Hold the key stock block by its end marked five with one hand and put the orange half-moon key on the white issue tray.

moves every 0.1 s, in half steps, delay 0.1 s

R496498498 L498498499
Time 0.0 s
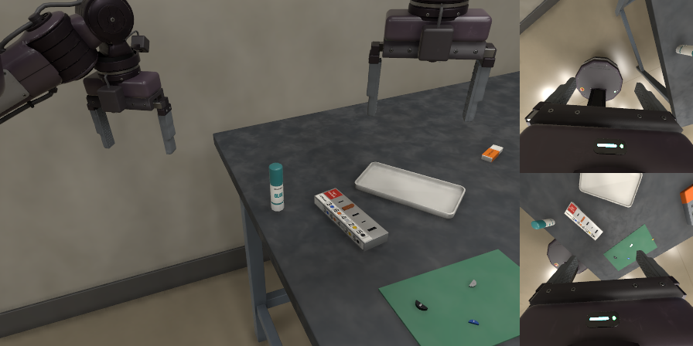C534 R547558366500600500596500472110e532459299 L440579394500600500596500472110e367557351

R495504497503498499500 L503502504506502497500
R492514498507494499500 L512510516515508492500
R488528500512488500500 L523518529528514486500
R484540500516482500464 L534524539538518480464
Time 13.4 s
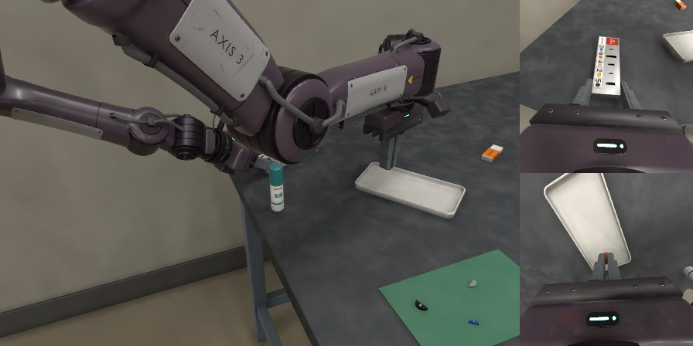C534 R556606406500600500418500443005e498541341 L496614433568557546556500417050e382540381

R534524471e529484493
R512516486e517488498
hold
hold
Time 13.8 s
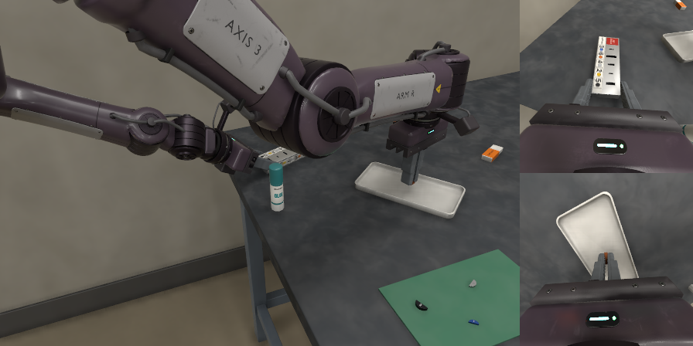C534 R563610401500600500418500443005e504539338 L496614433568557546556500417050e382540381

hold
hold
hold
R496496500
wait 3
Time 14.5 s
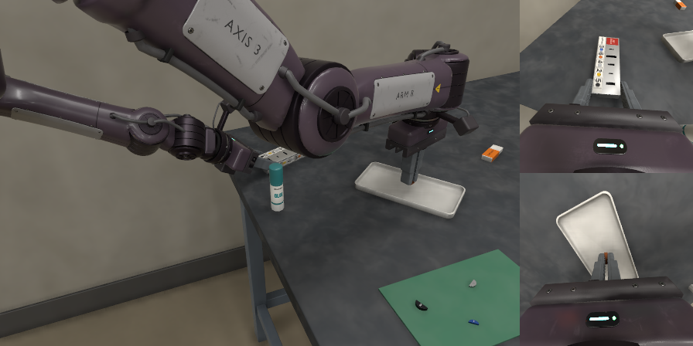C534 R563610401500600500418500443005e504539338 L496614433568557546556500417050e382540381

R496508500
R496516498
R497516496
R498510499500500500515
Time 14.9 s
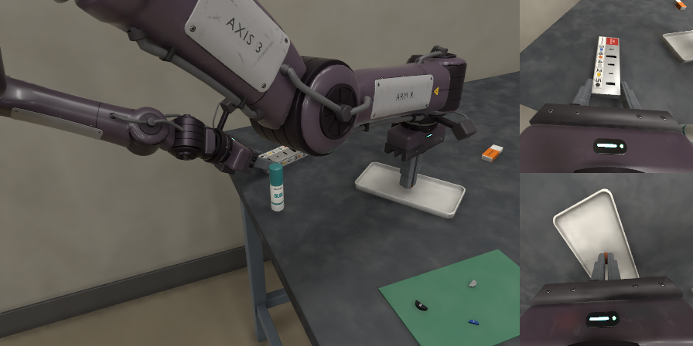C534 R563614402500600500418500443005e505538338 L496614433568557546556500417050e382540381

R496502498
hold
hold
hold
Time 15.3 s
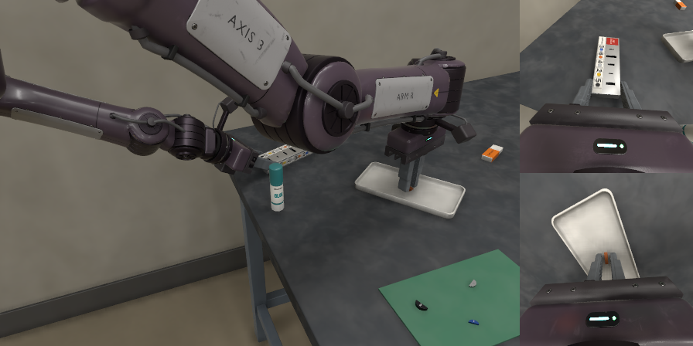C534 R563614402500600500418500443020e505538339 L496614433568557546556500417050e382540381

R496498498
hold
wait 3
R493476501503498499480
R486454504503494499540
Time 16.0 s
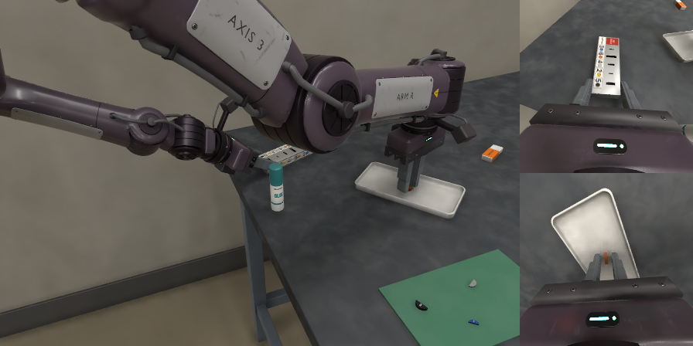C534 R563614402500600500418500443020e505538339 L496614433568557546556500417050e382540381

R469436511500484500540
R454434518500472500540 L496500498500500500530
R438460526500460500540
R426490531500452500540
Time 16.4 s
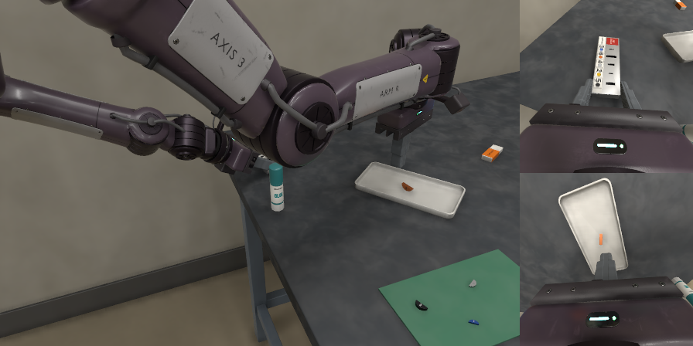C534 R556601405501600501428501431005e499542339 L496614433568557546556500417050e382540381

R423504533499450502540
R423504533497450501540e484500516 L495496497
R423502533500450500534e484498516 L491476495
R422504530500450500500 L480456487
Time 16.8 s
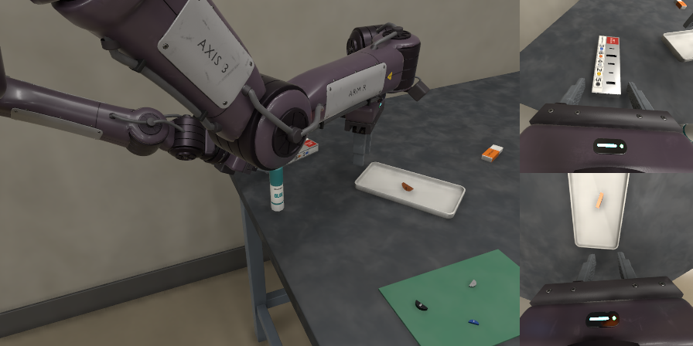C534 R540602412500600500459500409040e493544342 L495614432568557546556500417080e382540381

R421504532500450500500 L462436475
R421504532500450500500 L443426462e410504528
R421504532502452501500 L428438452e404502521
R424504531501452503500 L422460446
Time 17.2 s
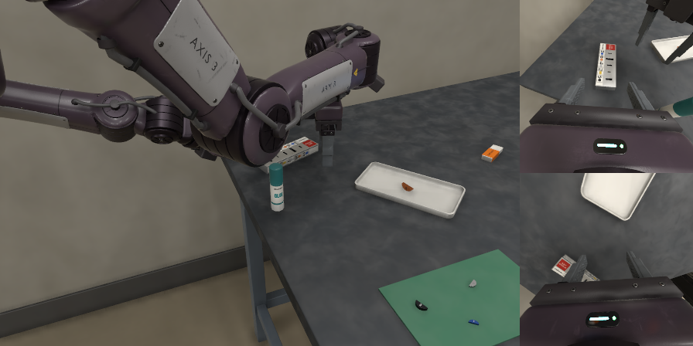C534 R521604421500600501500501400074e487544345 L484599425568557546556500417080e360542387

R424504531499450502500 L433478452
R425504532500450500500 L451484464
R425506532500452500500 L475492479
R429504530500454500500
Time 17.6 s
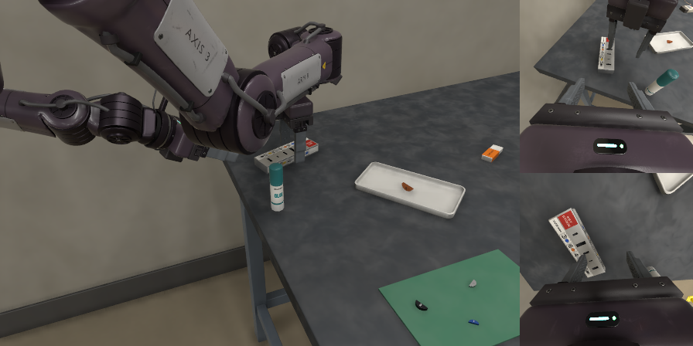C534 R507605427500600500533500406074e485543349 L473595417568557546556500417080e348543386

R441502525500462500500
R456502517502472501500
R477500505502486501500
hold
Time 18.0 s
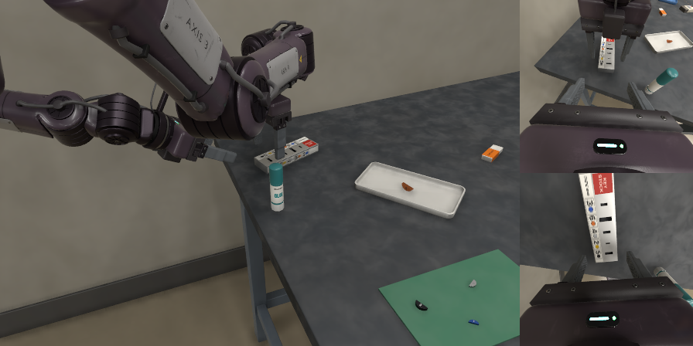C534 R495606433500600500556500417074e483542352 L473595417568557546556500417080e348543386

R499496497500500500500
L498498499
R498500499
R498510499
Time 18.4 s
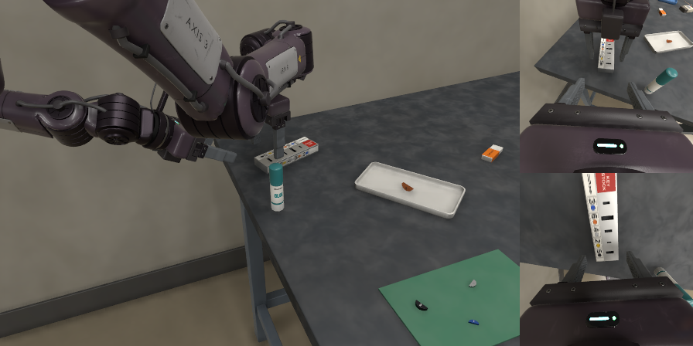C534 R495606433499600500556500417074e483541352 L473595417568557546556500417080e347543386

R499520497
R499532497
R499538497500500500460
R501530498500500500460
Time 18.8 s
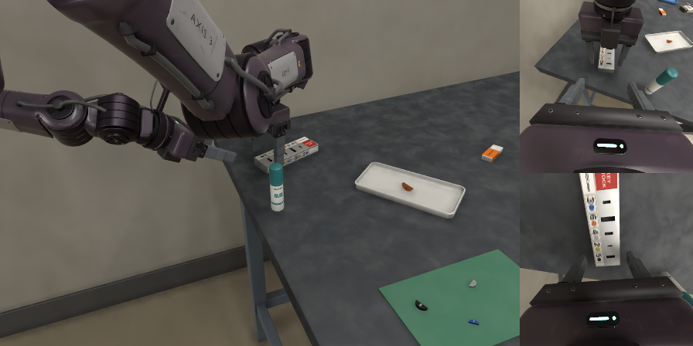C534 R495613433499600500556500417074e485541352 L473595417568557546556500417080e347543386

R499518497501500498460
R497508496
R497502496500500500460
R498498499500500500460
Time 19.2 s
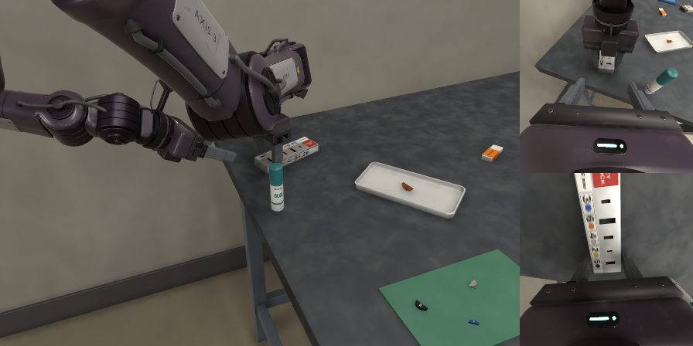C534 R496616433500600500556500417049e486541351 L473595417568557546556500417080e347543386

R498496499500500500490
R498496499500500500490
R498498499500500500490
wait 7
Re487510495
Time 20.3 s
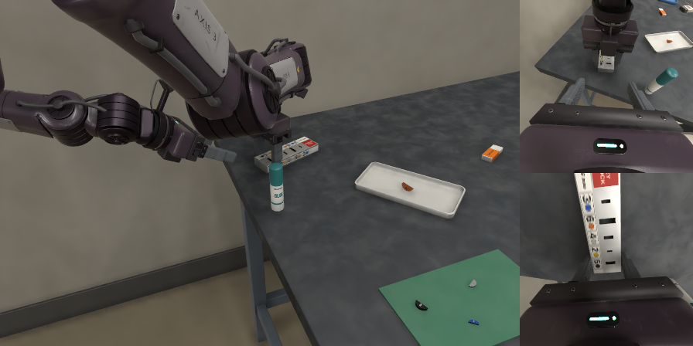C534 R496616433500600500556500417050e486541352 L473595417568557546556500417080e347543386

Re474520488
Re471520486
Re473516487
Re475514491
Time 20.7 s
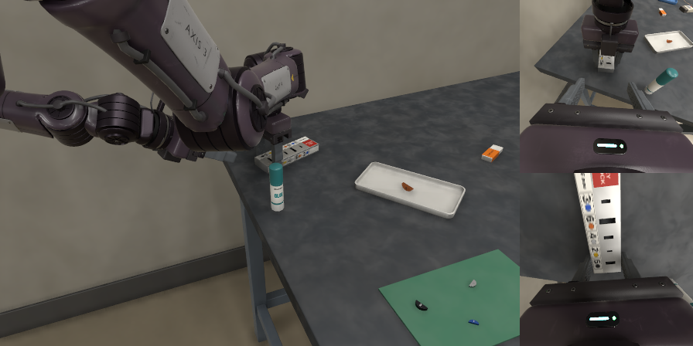C534 R496616433500600500556500417050e482545349 L473595417568557546556500417080e347543386

Re477510492
Re478508495
Re481506497
Re484504500
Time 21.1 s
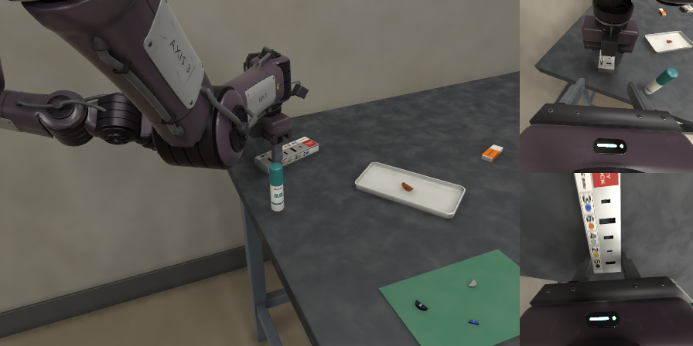C534 R496616433500600500556500417050e475548346 L473595417568557546556500417080e347543386

Re485500503
hold
Re485498508
hold
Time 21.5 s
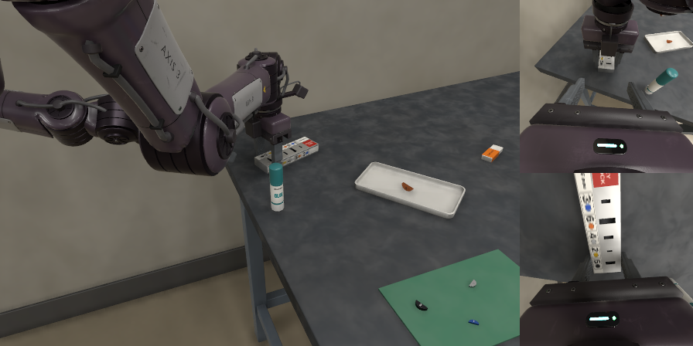C534 R496616433500600500556500417050e473549346 L473595417568557546556500417080e347543386

Re483494514
R500492496
R503482490501494498500
R517472477501484498500
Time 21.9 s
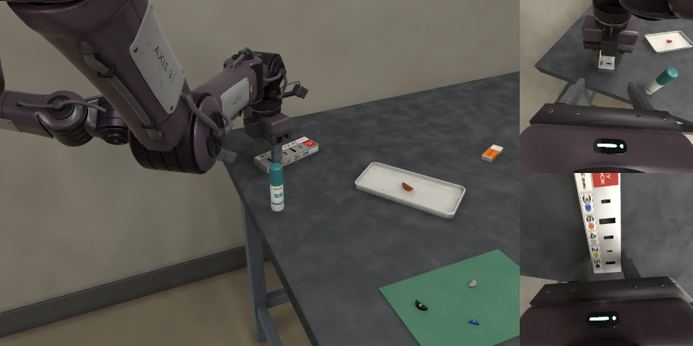C534 R496616432499600499557500418050e470549346 L473595417568557546556500417080e347543386

R538470455501468498500
R556478435500456500500
R562480427500450500500
R563484425501448498500
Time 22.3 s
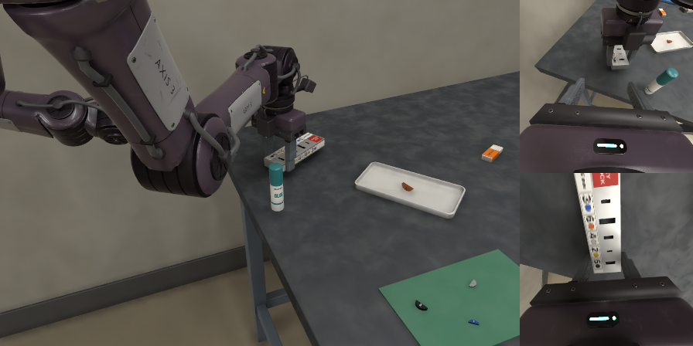C534 R503612424499600499573500432050e472552338 L473595417568557546556500417080e347543386

R562488424501448498500
R556492421501448498500
R553494419501448498500
R547500414500448500500
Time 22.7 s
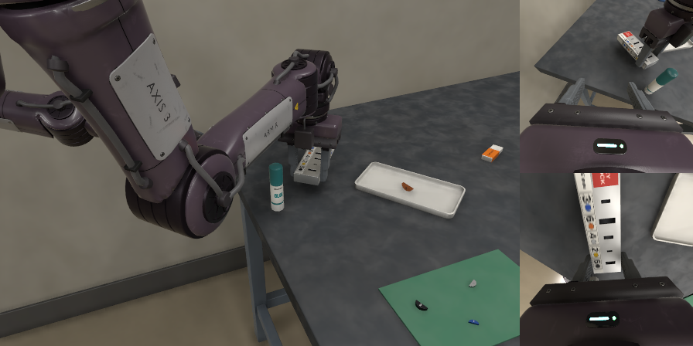C534 R518610405500600500596500472050e471557326 L473595417568557546556500417080e347543386

R543504412500448500500
R542504411501448498500
R542504411501448498500
R538508414501450498500
